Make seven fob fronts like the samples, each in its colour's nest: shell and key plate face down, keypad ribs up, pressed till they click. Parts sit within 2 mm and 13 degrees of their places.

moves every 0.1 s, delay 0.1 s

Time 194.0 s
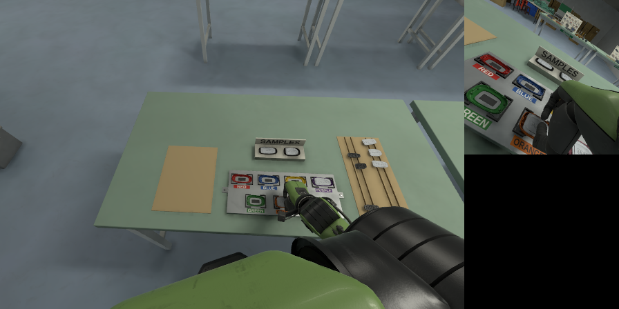C557 R546670311494600501506500600000t518536605i518559606m507543572r490540564e590614225

hold
R500500500
R500497500
R499492500e500492500
R500485500e499484499
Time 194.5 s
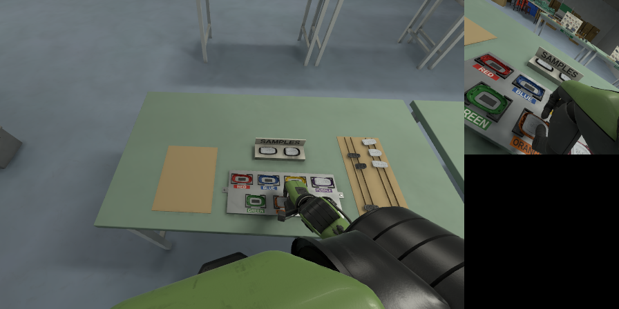C557 R546669311494600501506500600004t518533607i518561607m507543574r490540566e591614225

R500478500e500478500
R500473500e503477502
R500474500e503477501
R500478500e500479500
R500479500e500479500
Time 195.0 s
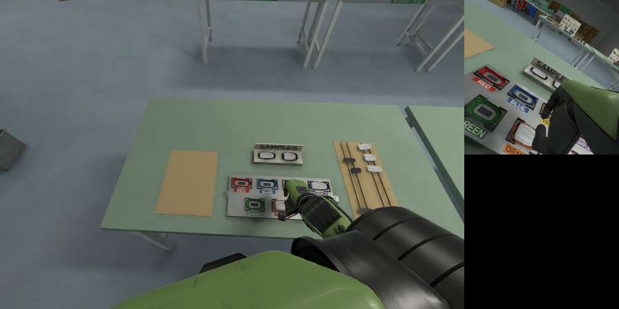C557 R546668311494600501506500600004t518533607i518561607m507543574r490540566e591613226

R500479500e499480500
R500479500e500479500
R500479500e500479500
R500478500e500479500
R500480500e499480500
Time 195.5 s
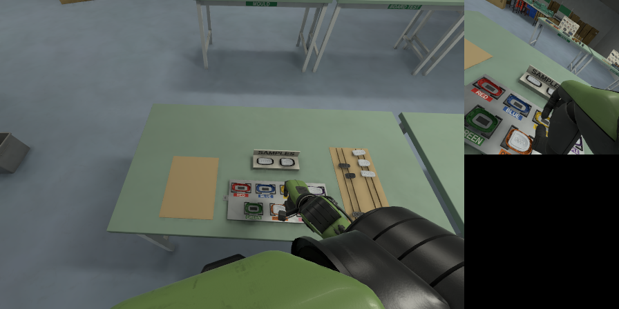C557 R546668311494600501506500600004t518533607i518561607m507543574r490540566e591613225

R500485501e496482499
R500492501e496489499
R499498500
hold
R500499500
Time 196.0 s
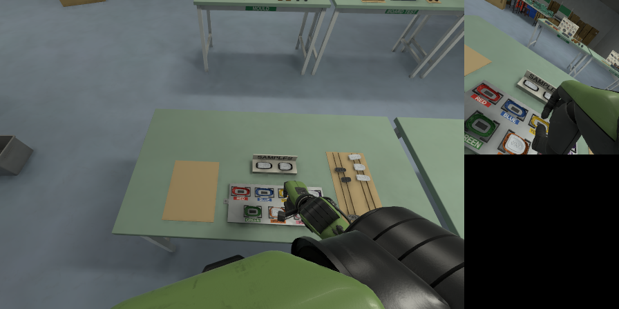C557 R546670311494600500506500600004t518533607i518561607m507543574r490540566e590614225

hold
R500500500t500498500i500502501
R506505500t499492501i499508500
R514513499500500499500
R523521498
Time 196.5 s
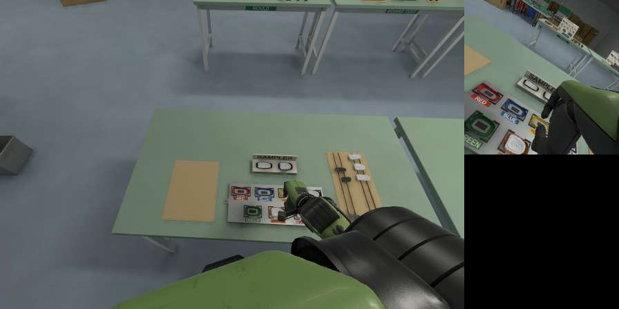C557 R547671311494600501506500600008t518531607i518563608m507543574r490540566e591613225

R531526498t500498499
R538528497500499499500
R542528496
R545527495499500500500
R547525495
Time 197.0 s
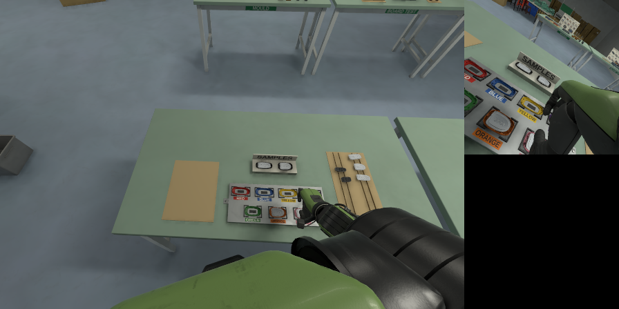C557 R564684309495600500505501600016t517525606i517569607m507543574r490540566e602604228

R548522494499499500500
R548519493
R549517493499500501500
R551515491
R551512490
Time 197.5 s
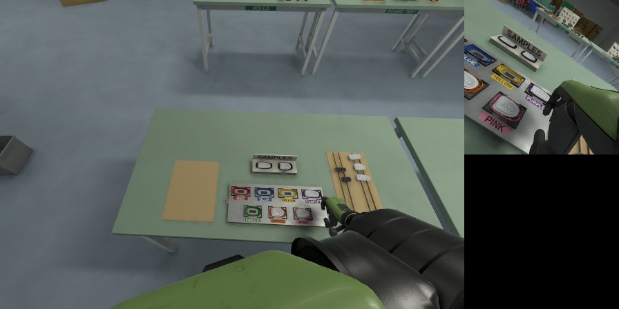C557 R590696305494600498504502600016t517525606i517569607m507543574r490540566e610594233

R551509488500500501500
R546506487500501501500
R540504488500502500500
R530503490
R521503492500501499500
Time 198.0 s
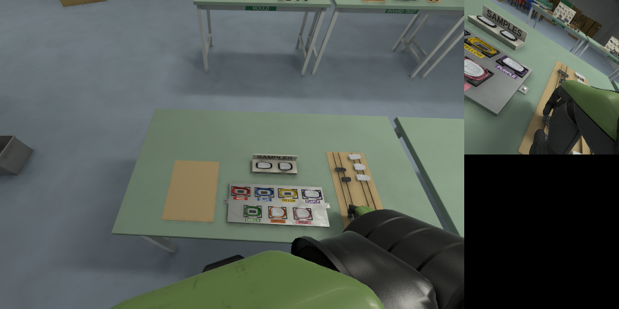C557 R616700298492600498505503600016t517525606i517569607m507543574r490540566e613591236

R512502495
R505501498500501500500
hold
R499500500
hold
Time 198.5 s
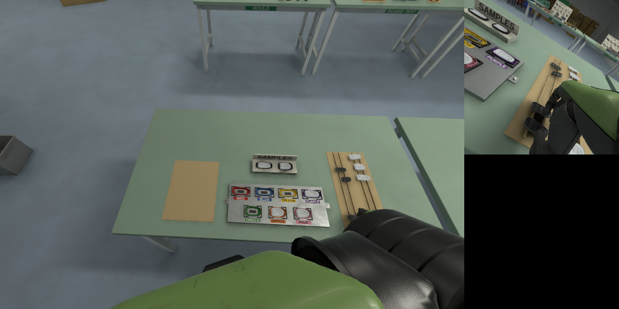C557 R622701296492600498507503600016t517525606i517569607m507543574r490540566e612591236

hold
R499505500501501499500
R499510500502502499500
R499510500
R499508500501501498500
R500506500
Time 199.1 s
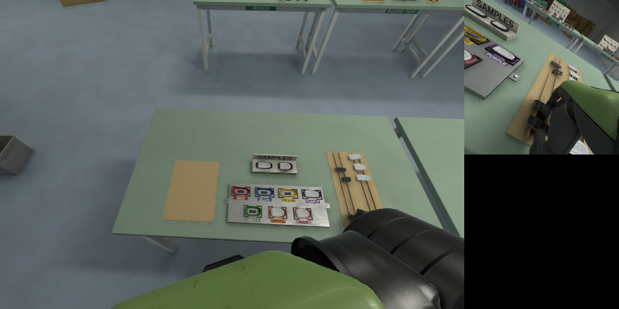C557 R622704296493600500509501600016t517525606i517569607m507543574r490540566e610595235

R500504500
R500502500500500499500
hold
hold
Ri499501502
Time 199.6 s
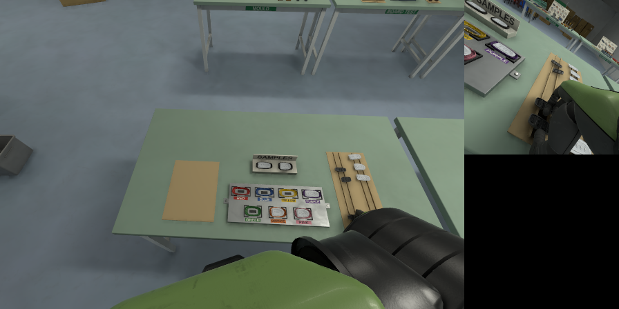C557 R622706296496600501509500600015t517525606i517568606m507543574r490540566e609597235

Ri499502503
Rt500504500i500498502
Rt500511500i501491502
Rt500502500i500500501m500500499r500500499
Rt500502499i500498500m500500497r500500497
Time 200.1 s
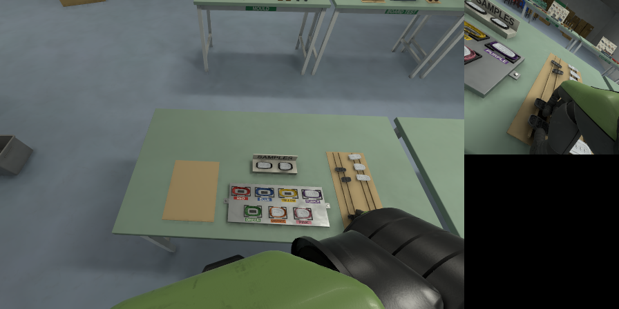C557 R622705297496600501509499600011t517529606i518565607m507543574r490540566e609597236

Rt500501498i500499499
Rm500500497r500500497
Rm500500497r500500497
Rt501502500i500498501m500500497
R500499498m500500497r500500497
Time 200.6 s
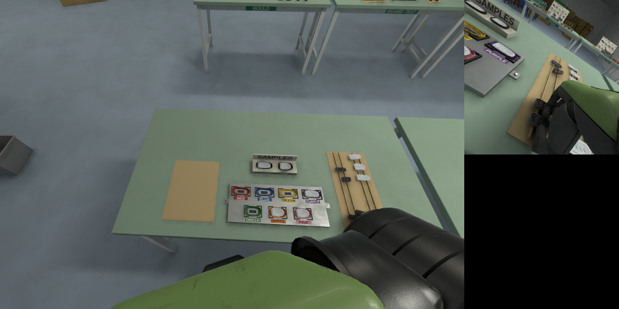C557 R622706297496600501509499600007t517532605i518563606m507543571r490540562e609597235

R500494498498500501500m500500497r500501497
R499489500497499501500t500503499i500497499m500500497
R492486506498497501500i501496499m500500497r500501498
R483488513500497501500m500501498r500501499
R473492517501497501500r500501499
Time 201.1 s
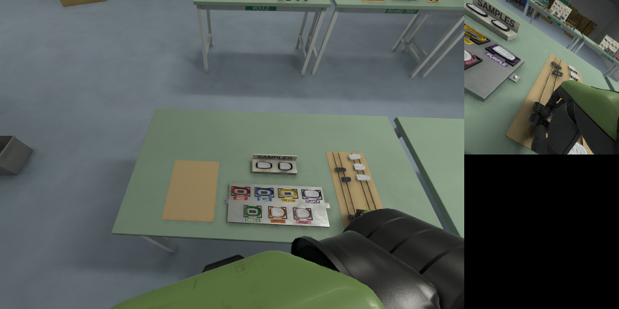C557 R620702297494600498507502600006t518532606i518563607m507544566r490541558e611593236

R464495519502498500500t500504498
R456497520502499500500
R452498520503500500500i500496498
R451499519503501499500
R450500518503501499500
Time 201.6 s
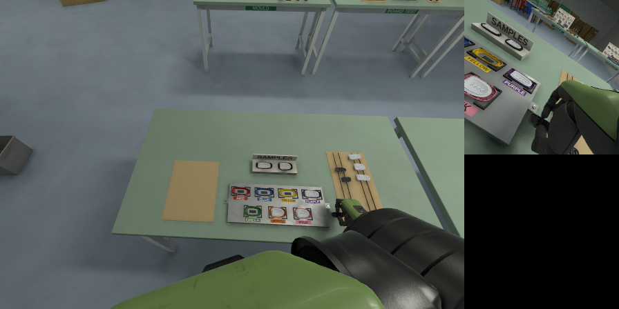C557 R601699307494600502505498600007t518532606i518562608m507544565r490542557e609596235

R450499518503501500500
R450499518502501500500
R450499518501501500500
R450499518501501501500
R451499518500501501500
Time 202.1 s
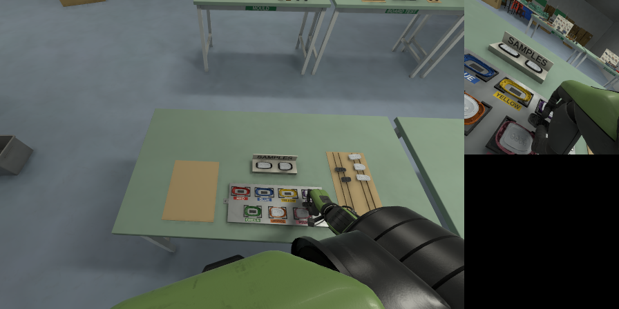C557 R574699318496600506507494600007t518532606i518562608m507544565r490542557e595612232

R451499518499501501500
R450499519498500501500
R451500518498499502500
R456502516498498502500
R463504512497498502500
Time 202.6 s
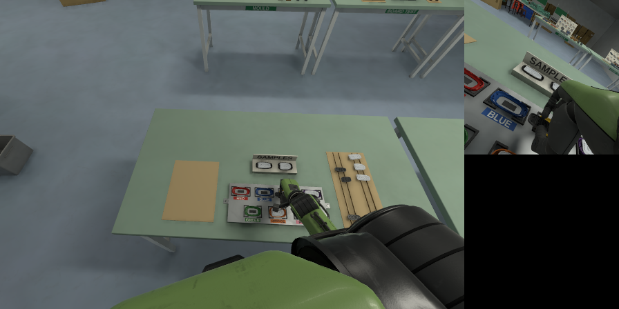C557 R548699328494600504508496600007t518532606i518562608m507544565r490542557e573627236

R473506508497498501500
R481506506498499501500
R490504502
R496501500
R499501499500500500500
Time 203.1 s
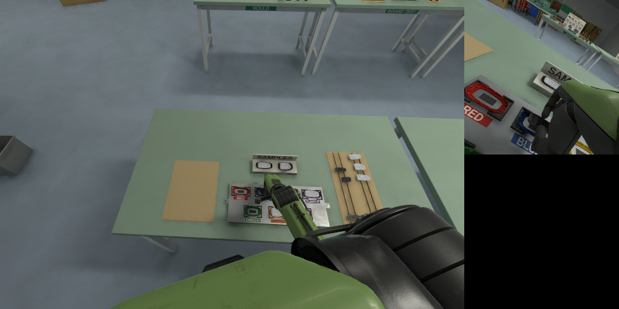C557 R535701333492600500505500600007t518532606i518562608m507544565r490542557e561633241

hold
hold
R500501500501500501500
R500503499t500504499
R500504499501500501500
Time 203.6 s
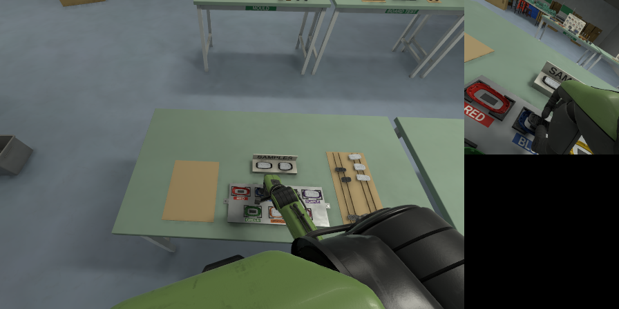C557 R535702333491600501505499600007t518532606i518562608m507544565r490542557e561633241

hold
R500501500
hold
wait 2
Rt500502499i501498499
Rt500500499i500499500
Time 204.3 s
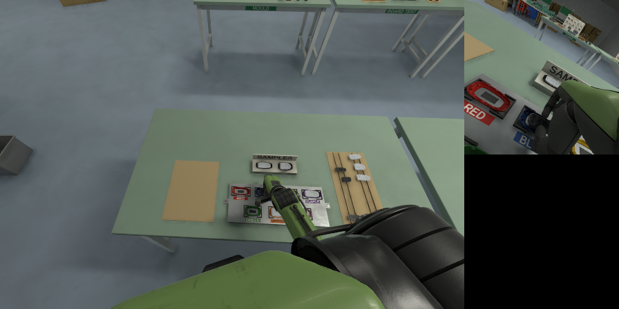C557 R535703332490600502505499600007t517532607i518562607m507544565r490542557e561633240

Rt500498500i500502500
Rt500497500i499503500
Rt500495501i499505500
Rt500496500m500499505r500499504
Rm500499507r500499505
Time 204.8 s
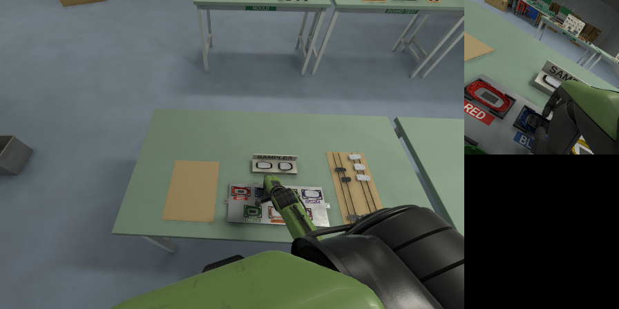C557 R535703332490600502505499600011t517529607i518565608m507544565r490542557e561633240

Ri500501500m500499507r500498506
R500497500m500500505r500499505
R499491500
R499489500r500500502
R500494500
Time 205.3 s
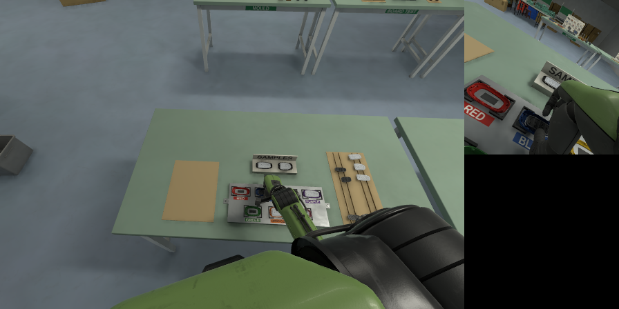C557 R535701332490600502505499600014t517526606i517567608m507543573r490540565e561632240

R500498500500500500500
R500500500
hold
R505500498t499495500i499506500
R515500494501501499500
R527500490503501499500
